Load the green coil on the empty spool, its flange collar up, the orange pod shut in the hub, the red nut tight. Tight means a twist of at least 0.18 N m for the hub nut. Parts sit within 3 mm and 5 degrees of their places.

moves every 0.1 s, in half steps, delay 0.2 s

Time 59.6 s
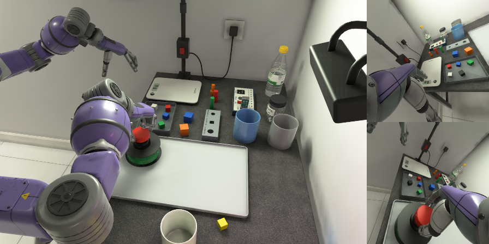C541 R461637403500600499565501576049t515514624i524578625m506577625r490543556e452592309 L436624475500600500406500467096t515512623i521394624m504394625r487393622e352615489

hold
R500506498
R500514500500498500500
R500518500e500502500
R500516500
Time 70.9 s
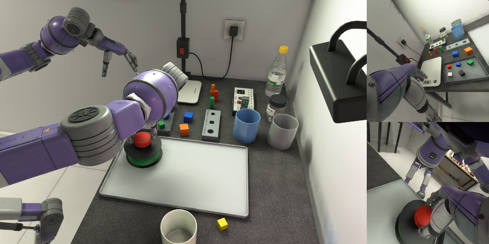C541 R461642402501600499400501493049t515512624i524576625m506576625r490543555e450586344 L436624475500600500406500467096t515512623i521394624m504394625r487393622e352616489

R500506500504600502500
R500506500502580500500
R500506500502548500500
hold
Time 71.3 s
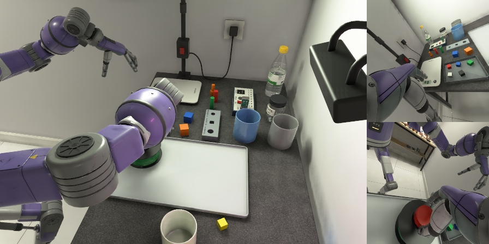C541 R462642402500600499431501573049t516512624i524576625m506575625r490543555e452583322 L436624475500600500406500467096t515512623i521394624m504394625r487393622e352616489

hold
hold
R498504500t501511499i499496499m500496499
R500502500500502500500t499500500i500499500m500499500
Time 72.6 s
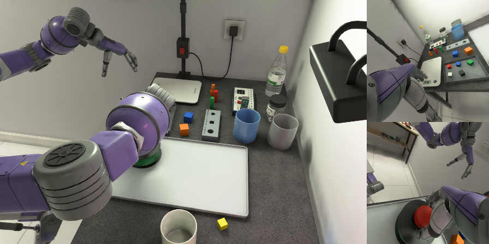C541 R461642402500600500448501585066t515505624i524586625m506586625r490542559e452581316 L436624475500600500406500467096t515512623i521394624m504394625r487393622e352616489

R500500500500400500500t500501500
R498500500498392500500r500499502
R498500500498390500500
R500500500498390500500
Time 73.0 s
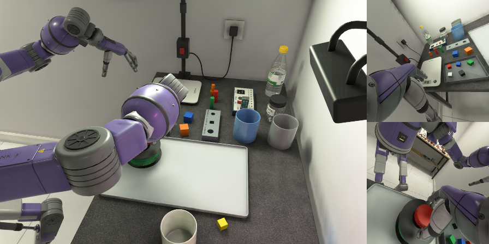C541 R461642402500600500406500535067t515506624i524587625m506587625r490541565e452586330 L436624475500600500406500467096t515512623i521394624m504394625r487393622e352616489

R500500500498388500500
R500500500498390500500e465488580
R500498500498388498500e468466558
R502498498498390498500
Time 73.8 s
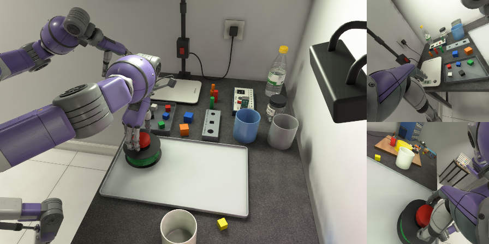C541 R461643402500600500461500408067t515506624i523587625m506587625r490540566e443582360 L436624475500600500406500467096t515512623i521394624m504394625r487393622e352615489

R502498502500392498500e496428467
R500500500500392500500
R500502498500392502500e516474440
R500498500500392502500
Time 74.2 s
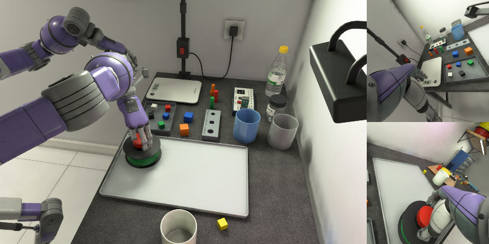C541 R462642402501600500551499414067t515506624i523587625m506587625r490540566e443572355 L435624475500600500406500467096t515512623i521394624m504394625r487393622e352615489

R500498500500390502500e523498414
R500498502500392500500
R500502500500390500500
R500502500500390502500
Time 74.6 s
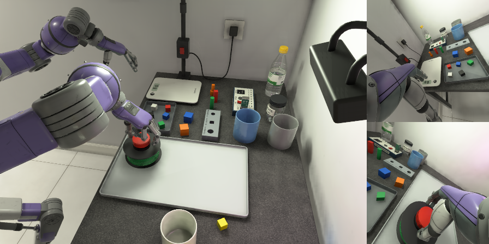C541 R462642402500600499595500468067t515506624i523587625m506587625r490540566e447568340 L436624475500600500406500467096t515512623i521394624m504394625r487393622e352616489

R500502500502392502500
R500500500502406502500
R500500500502420500500
R502500500502456500500
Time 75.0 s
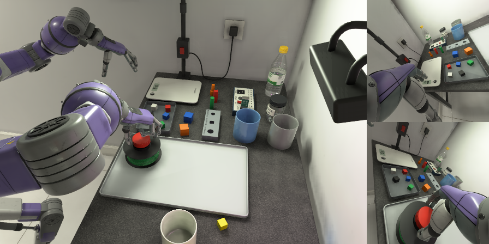C541 R462642402500600499584500555067t515506624i523587625m506587625r490540566e449570320 L436624475500600500406500467096t515512623i521394624m504394625r487393622e352616489

R502502500502486502500
R502502500
hold
Rt500503500i500497500m500497500
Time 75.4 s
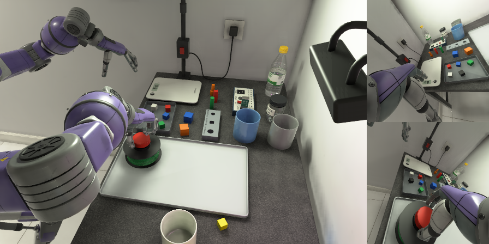C541 R462642403500600500564500577067t515506624i523587625m506587625r490540566e449572311 L436624475500600500406500467096t515512623i521394624m504394625r487393622e352616489

R501500496t500505500i500495500m500495500e498494500
R499500492t500505500i500495500m500495500
R499498494t500505500i500495500m500495500
Rt500504500i500495500m500495500
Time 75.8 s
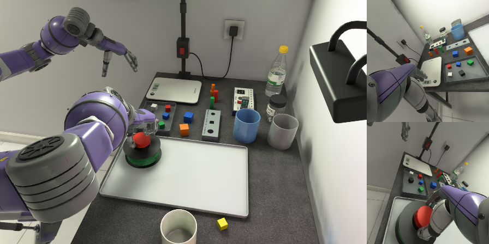C541 R462642402500600500565500576060t515509624i523584625m506584625r490540566e449572311 L436624475500600500406500467096t515512623i521394624m504394625r487393622e352616489

Rt500504500i500495500m500495500
Rt500499500i500495500m500495500
Rt500501500i501500500m501500500
Rt500508499i500497499m500498499r500500499
Rt501517498i499494499m500495498r500500497
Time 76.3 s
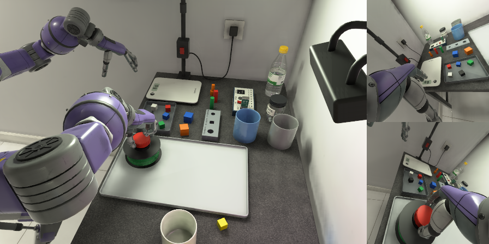C541 R462642402500600500565500576052t515511625i524578625m506578625r490540566e449571310 L436624475500600500406500467096t515512623i521394624m504394625r487393622e352616489

Rt501521497i499491499m499492498
R500500500500504500500t501519497r500500497
R500500500500528500500t501520497i499489499m500490498r500500497
R500502500498556500500
R500504500498582500500r500500497e503488567
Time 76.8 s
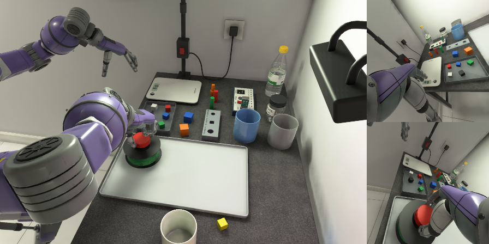C541 R462642401500600500565500576049t515514624i524578625m506577625r490540563e449571310 L436624475500600500406500467096t515512623i521394624m504394625r487393622e352616489

R500504500500600500500
R500506498500610500500r500501497
R502506498498612500500e493500604
R502506498498612500500
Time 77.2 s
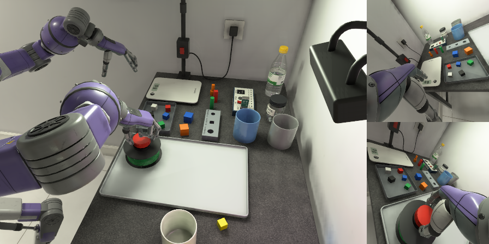C541 R462642401500600500595500530049t514513624i524577625m506577625r490540559e449570322 L435624475500600500406500467096t515512623i521394624m504394625r487393622e352616489

R500506498498612500500t503520497m500492498r500501499
R498506498498612500500
R498506498498610500500e483522572
R498506498498610502500r500501499e477512568
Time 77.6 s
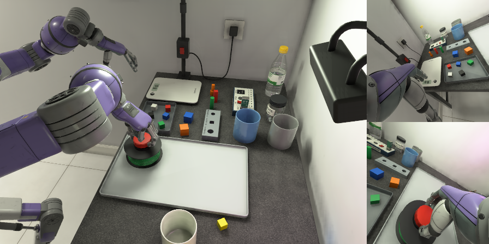C541 R462643401500600501586500450049t514513624i524577625m506576625r490541557e448572342 L435624475500600500406500467096t515512623i521394624m504394625r487393622e352615489

R498506498500610502500
R498504500500612500500e495550538
R498506500500610500500
R498506498500610500500e498530518
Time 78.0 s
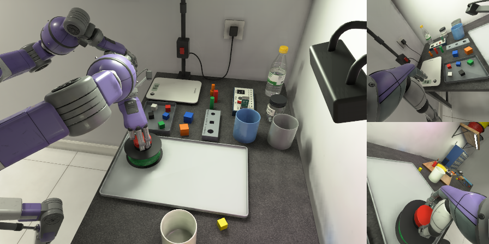C541 R462643401500600500523500403049t515513624i524577625m506576625r490543556e444576356 L435625475500600500406500467096t515512623i521394624m504394625r487393622e353616489

R498506500500612502500
R500506500500612500500
R500506500502610500500
R500506500502612500500
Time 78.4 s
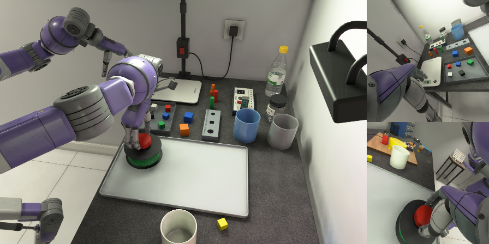C541 R461643401501600500444500417049t515513624i524577625m506576625r490543556e444584359 L435624475500600500406500467096t515512623i521394624m504394625r487393622e352615489

R500506500502612502500
R500506500502610502500
R500506500502610500500t504521497i498491499m500493499
R500506502502612500500
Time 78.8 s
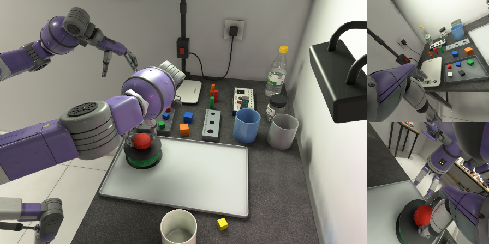C541 R461643401501600499401501484049t515513624i524577625m506576624r490543556e449586348 L436624475500600500406500467096t515512623i521394624m504394625r487393622e352615489

R500506500502608500500
R500506500502598500500
R500506500502580502500
R498504500504548502500
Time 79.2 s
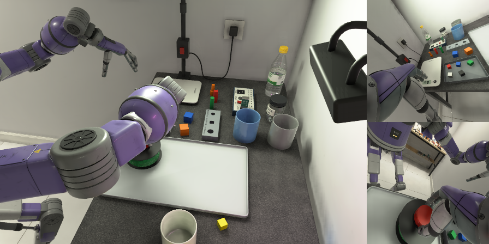C541 R461643401501600499420502561049t516513624i523577625m506576625r490543556e452583325 L436624475500600500406500467096t515512623i521394624m504394625r487393622e352615489

R498504500502516500500
hold
hold
R500502500t501516498i499493499m500495499
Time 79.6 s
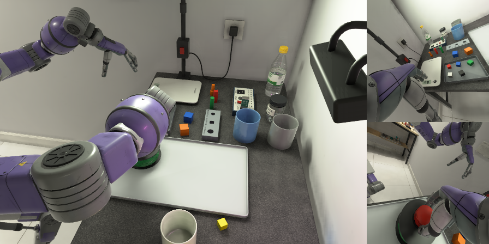C541 R461643401500600500448500585049t516513624i523577625m506576625r490543556e451580315 L435624475500600500406500467096t515512623i521394624m504394625r487393622e352615489

Rt500505500i500497500m500498500
Rt500499500i500501500m500501500
R500500500t500499500i500501500m500501500
Rt500499500i500502500m500502500
Rt500498500i500503500m500503500
Rt500495500i500506500m500507500r500499502
R502500500500496500500t500494500i500508500m500509500r500499505
R502500500500474500500t499497500r500499505
R500500500500446500500m501503500r500499506
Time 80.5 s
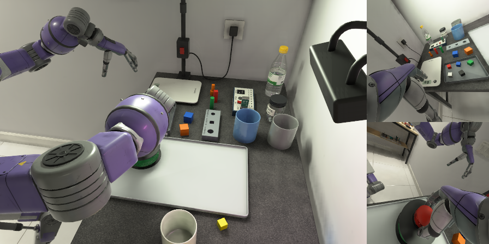C541 R461643401500600499448500586058t516509624i524582626m506581625r490542556e451580315 L436624475500600500406500467096t515512623i521394624m504394625r487393622e352615489

R498502500500418500500r500499505
R498502500500398500500r500499504
R500500502500390500500
R500500500500388500500r500500501
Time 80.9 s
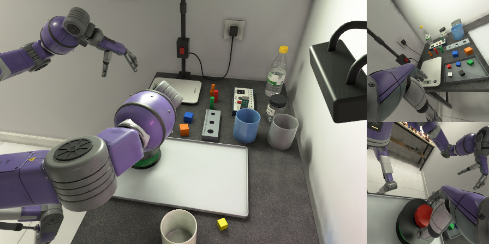C541 R461643401500600500421501561067t515505624i524588626m506587625r490541564e452584324 L436624475500600500406500467096t515512623i521394624m504394625r487393622e352615489

R498500500498390500500
R498500500498390500500
R500500500498388498500
R500500500498388498500e472474559
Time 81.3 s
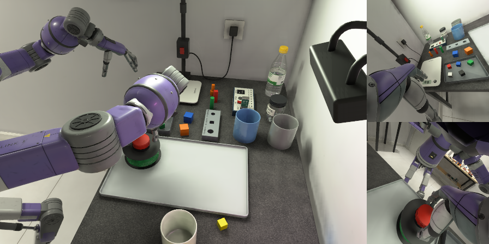C541 R461643401500600501401500485067t515505624i524588626m507587625r490540566e449588346 L436624475500600500406500467096t515512623i521394624m504394625r487393622e352615489

R502500498498390498500
R502498498498390498500
R502500498498390500500
R502498500498388498500e500454488
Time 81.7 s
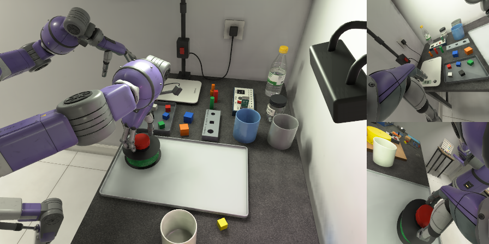C541 R461643401500600501444500417067t515505624i524588626m507587625r490540566e444584358 L435624475500600500406500467096t515512623i521394624m504394625r487393622e352615489

R502500500500392498500e499446478
R502500500500390500500
R502500500500392502500
R500498500500392500500e509462445
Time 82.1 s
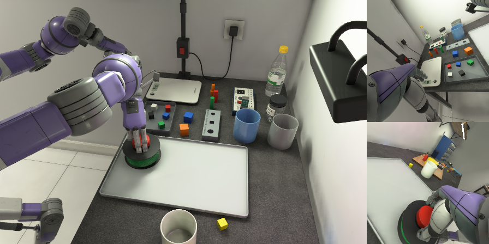C541 R462643401500600500512500401067t515505624i524588626m507587625r490540566e444575356 L436624475500600500406500467096t515512623i521394624m504394625r487393622e352616489

R500500500500392500500
R500500502500392502500e521494416
R500500502500392502500
R500500500500390500500
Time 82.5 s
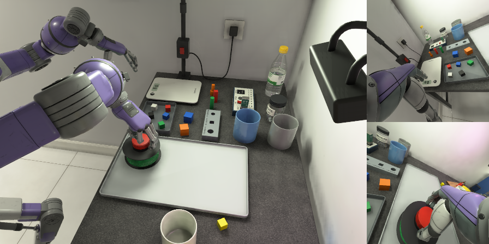C541 R462643401500600500587500450067t515505624i524588626m507587625r490540566e446567344 L436624475500600500406500467096t515512623i521394624m504394625r487393622e352616489

R500500500500388500500
R500500500502394502500
R500500500502406502500e499512415
R502500500502420500500
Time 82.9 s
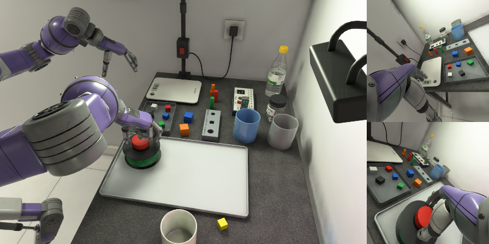C541 R462643401500600499598500519067t515505624i524588626m507587625r490540566e449569324 L436624475500600500406500467096t515512623i521394624m504394625r487393622e352615489

R502500502502454500500
R502500500
hold
hold
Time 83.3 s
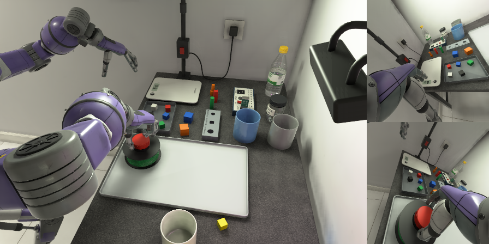C541 R462643401501600500565500576067t515505624i524588626m507587625r490540566e449571311 L436624475500600500406500467096t515512623i521394624m504394625r487393622e352616489

R500500498t500503500i500498500m500497500
R499498496t500505500i500496500m500495500
Rt500505500i500495500m500495500
R498500498t500505500i500496500m500495500
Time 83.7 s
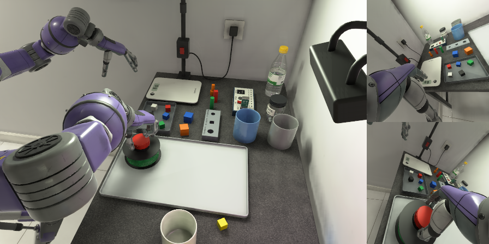C541 R462643401500600500565500576064t515507624i524587626m507586625r490540566e449571311 L436624475500600500406500467096t515512623i521394624m504394625r487393622e352616489

Rt500505500i500495500m500495500
Ri500495500m500495500
Rt500499500i500495500m500495500
Ri500499500m499500500
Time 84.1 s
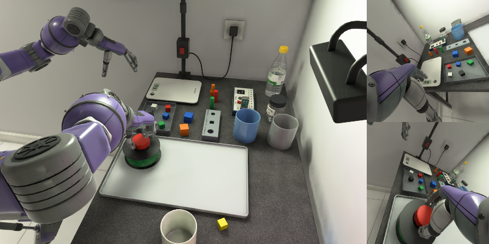C541 R461643401500600500565500576053t515512624i524581626m507579625r490540566e448571310 L436624475500600500406500467096t515512623i521394624m504394625r487393622e352616489

Rt500507499i500497499m500498499
Rt501516498i499495499m500495498r500500497
R500500500500504500500t501522497i499490499m500490498
R500500500500526500500t502531493i499484497m499485496r500500497
R500502500500554500500t502532493r500500497e503492539
R500502500500582500500t503533492i498482497m500483495
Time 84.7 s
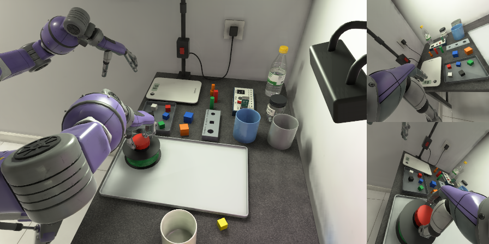C541 R461643401500600500566500575049t515514624i524579625m506577625r490540563e448571310 L436624475500600500406500467096t515512623i521394624m504394625r487393622e352616489

R502504498500600500500r500500497e501488589
R502506498500608500500t504534492r500501497
R500506498498614500500
R500508498498612500500
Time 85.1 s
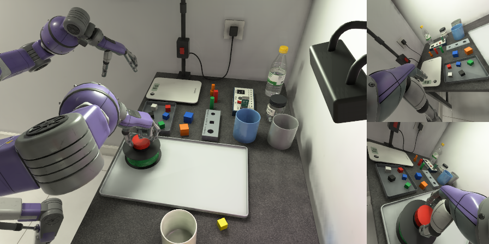C541 R461643400500600500595500530048t514514624i524577625m506576625r490540560e449569322 L435624475500600500406500467096t515512623i521394624m504394625r487393622e352615489

R500508498498612500500t504535491r500501498e488522593
R500510498498610500500e486522579
R500510498498610500500e485526571
R498512498498612500500e481522566
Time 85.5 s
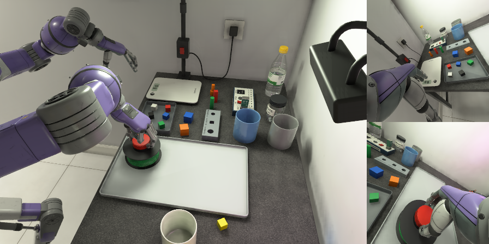C541 R461643400500600501587500450048t514513624i524576625m506576625r490542557e447571342 L435624475500600500406500467096t515512623i521394624m504394625r487393622e352615489

R498512498498614500500e485528555
R500514498500610500500e495546538
R500514498500612502500t506535491m499485496r499501499e503562525
R500516498500612502500
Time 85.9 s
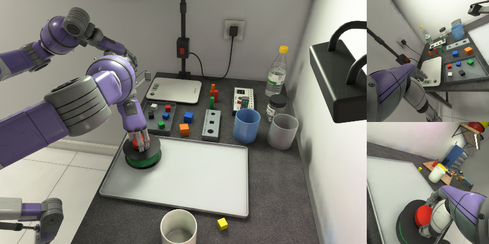C541 R461643400501600500523500403048t514513624i524576625m506576624r490542556e444575355 L435624475500600500406500467096t515512623i521394624m504394625r487393622e352616489

R498518498500610502500e506534501
R498518498500612500500e510516487
R500518498500610500500t502536491
R500518498500612502500
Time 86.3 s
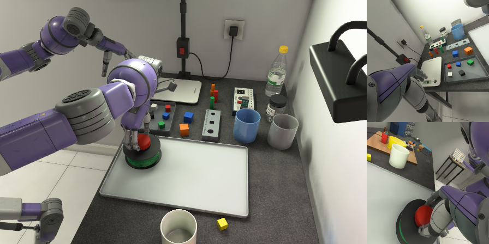C541 R461644400501600500453500412048t515513624i524576625m505575624r489543555e444584358 L435624475500600500406500467096t515512623i521394624m504394625r487393622e352616489

R500520498500612502500
R500518500502610502500
R502518500502612500500
R502518498500612500500
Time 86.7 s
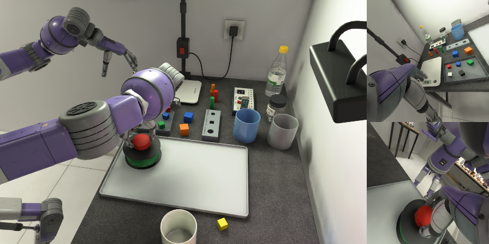C541 R460644400501600499401501483047t513513624i524575625m505575624r489543555e449585347 L435624475500600500406500467096t515512623i521394624m504394625r487393622e352615489

R502518498500610502500
R502516498502598502500
R502516500502580500500t509535492m500484496
R502516498502548500500
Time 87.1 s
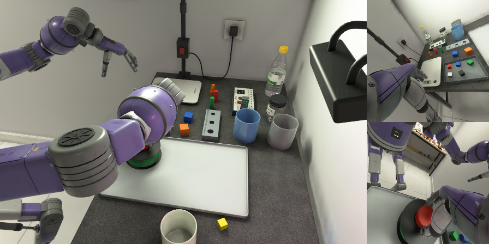C541 R461644401501600499420501560047t509513624i525575625m505575624r489543555e452582325 L435624475500600500406500467096t515512623i521394624m504394625r487393622e352615489

Rt512535492
R502516498
hold
R502514498t510527495i498488498m500487497
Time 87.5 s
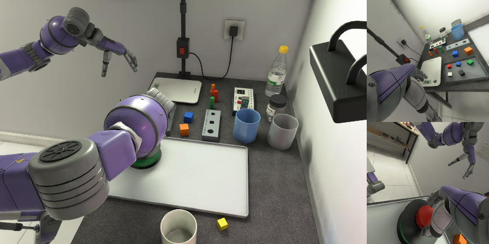C541 R460644401500600500447500585047t508514624i525575625m506576625r489543555e451579315 L435624475500600500406500467096t515512623i521394624m504394625r487393622e352615489

R502506498t503509499i499496499m500496499
R502500498t500499500i500501500m500501500
R500498498t499499500i500501500
R500498498500502500500t500499500i500501500m500501500
Rt500498500i500502500m500502500
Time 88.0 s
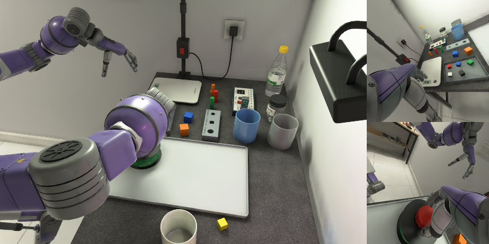C541 R461644401500600500448500585050t509512623i525577625m506577625r489543555e451578315 L436624475500600500406500467096t515512623i521394624m504394625r487393622e352615489

R502500500t501495500i499506500m500505500r500499502
Rt504492500i499512500m500512500r500499505
R500498500t505490500i499514500m500514500
R500488500t505493500i499509500m500509500r501499505
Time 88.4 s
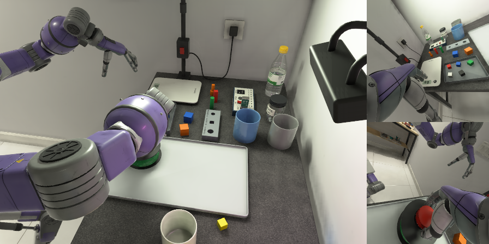C541 R461644401500600500448500586056t508509624i525580625m506581625r489543556e451578315 L436624475500600500406500467096t515512623i521394624m504394625r487393622e352615489

R500474500t503497501r501499505
R499452496r500499505
R494434487r500499503
R488418470
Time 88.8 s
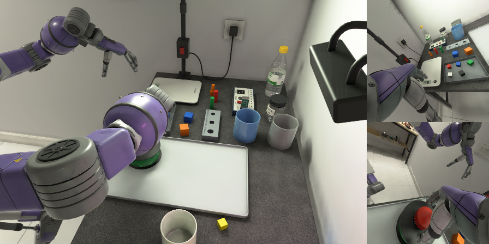C541 R461642401500600500448500586078t514500624i524593625m506593625r490542562e451577315 L436624475500600500406500467096t515512623i521394624m504394625r487393622e352615489

R483418458
R484424456
R485442462
R489460472
